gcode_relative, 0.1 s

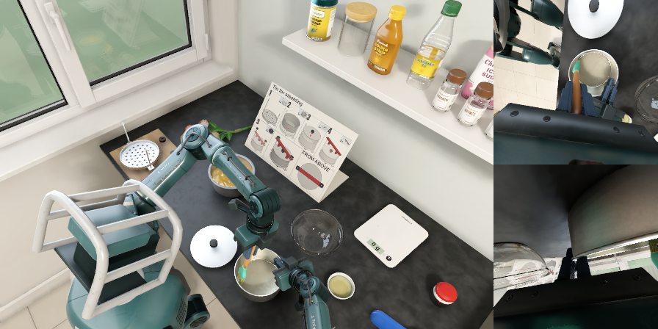R 458 30 57, -5 80 -60, -100 -5 2, 6. L 352 23 203, -19 -4 -98, 96 23 -19, 13. Base. Camera 155 -399 1091, 27 61 -75, 92 -39 1

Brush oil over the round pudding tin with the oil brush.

T1 G91 G1 X0.0 Y0.0 Z0.0 A0.0 B0.0 C0.0 S0.0
T2 G91 G1 X2.3 Y-6.5 Z0.0 A-0.6 B0.3 C8.2 S0.0
